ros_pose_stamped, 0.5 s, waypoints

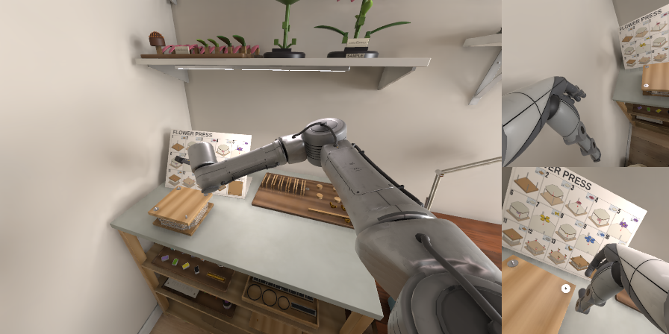R 735 -161 120, 15 13 -98, 70 -71 1, 16, tips 16 29 122, 18 74 124, 7 47 80, -11 43 71. L 604 303 379, 0 0 -100, -100 0 0, 104, tips 9 10 133, 25 -112 135, 6 -113 135, -11 -113 131. Base. Head -27 30. Camera 137 -39 558, 77 -39 -51, -45 -89 0
right_pose: {position: {x: 0.7354, y: -0.1611, z: 0.1200}, orientation: {x: -0.920, y: -0.379, z: -0.095, w: 0.033}}
right_gripper: {position: 0.0158}
right_thumb: {thumb_x: 0.0160, thumb_y: 0.0285, thumb_z: 0.1224}
right_index: {index_x: 0.0178, index_y: 0.0737, index_z: 0.1239}
right_middle: {middle_x: 0.0070, middle_y: 0.0473, middle_z: 0.0804}
right_ring: {ring_x: -0.0108, ring_y: 0.0433, ring_z: 0.0709}
left_pose: {position: {x: 0.6042, y: 0.3029, z: 0.3785}, orientation: {x: 0.707, y: -0.707, z: -0.001, w: 0.001}}
left_gripper: {position: 0.1037}
left_thumb: {thumb_x: 0.0088, thumb_y: 0.0099, thumb_z: 0.1331}
left_index: {index_x: 0.0249, index_y: -0.1125, index_z: 0.1348}
left_middle: {middle_x: 0.0065, middle_y: -0.1126, middle_z: 0.1353}
left_ring: {ring_x: -0.0114, ring_y: -0.1133, ring_z: 0.1313}
base: {forward: 0.0000, left: 0.0000, turn_left: 0.000}
head: {pan: -0.467, tilt: 0.528}

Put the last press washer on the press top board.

right_pose: {position: {x: 0.6962, y: -0.3511, z: 0.1292}, orientation: {x: -0.921, y: -0.387, z: -0.047, w: -0.022}}
right_gripper: {position: 0.0161}
right_thumb: {thumb_x: 0.0163, thumb_y: 0.0280, thumb_z: 0.1224}
right_index: {index_x: 0.0178, index_y: 0.0741, index_z: 0.1239}
right_middle: {middle_x: 0.0070, middle_y: 0.0473, middle_z: 0.0806}
right_ring: {ring_x: -0.0109, ring_y: 0.0437, ring_z: 0.0701}
left_pose: {position: {x: 0.6039, y: 0.3019, z: 0.3789}, orientation: {x: 0.707, y: -0.707, z: -0.002, w: 0.000}}
